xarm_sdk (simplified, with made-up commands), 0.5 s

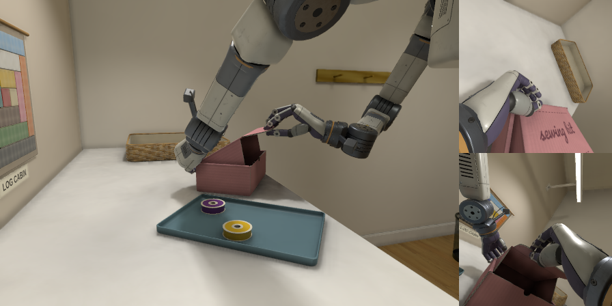R 478 42 174, 92 10 -39, 38 10 92, 0, tips 15 41 124, 21 54 125, 4 54 124, -12 52 121, -28 51 109. L 671 71 103, 6 -96 -27, -87 -18 46, 4, tips 15 -37 124, 21 -57 125, 4 -56 125, -13 -60 122, -27 -65 110. Base. Camera 277 780 265, 39 -90 -20, -92 -40 1
right.set_servo_cartesian([478.1, 42.0, 174.3, 113.0, 3.1, 97.3])
right.set_gripper_position(0)
right.move_thumb(15.0, 41.2, 124.2)
right.move_index(21.2, 54.0, 125.2)
right.move_middle(3.9, 53.8, 123.7)
right.move_ring(-12.1, 52.1, 120.9)
right.move_little(-27.8, 50.8, 109.2)
left.set_servo_cartesian([670.8, 70.6, 102.6, 120.8, -57.9, -23.4])
left.set_gripper_position(36)
left.move_thumb(15.4, -37.4, 124.1)
left.move_index(21.1, -56.7, 125.3)
left.move_middle(4.4, -56.1, 125.4)
left.move_ring(-13.0, -60.2, 122.4)
left.move_little(-26.7, -64.9, 110.3)
base.move(0.0, 0.0, 0.0)

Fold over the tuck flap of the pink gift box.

right.set_servo_cartesian([497.4, 42.5, 127.0, 121.0, 3.0, 97.9])
right.set_gripper_position(2)
right.move_thumb(15.3, 39.1, 124.0)
right.move_index(21.0, 55.2, 125.3)
right.move_middle(3.7, 55.0, 123.3)
right.move_ring(-12.2, 51.7, 121.2)
right.move_little(-27.8, 51.8, 109.2)
left.set_servo_cartesian([667.3, 67.8, 99.3, 119.7, -57.1, -22.5])
left.move_thumb(14.6, -36.8, 124.8)
left.move_index(21.1, -56.7, 124.7)
left.move_ring(-12.4, -53.3, 120.8)
left.move_little(-27.3, -51.6, 107.1)
